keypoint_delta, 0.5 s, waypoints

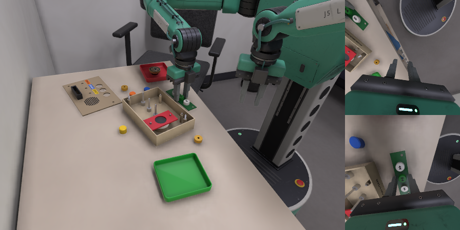R 61 488 708, 0 100 -1, 81 1 59, 31. L 241 373 540, 0 100 0, 96 0 -27, 30. Base. Camera 506, 4 63 77, 100 -6 0

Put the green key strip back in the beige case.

R499491500510500507490500493 L500500500 B500500500
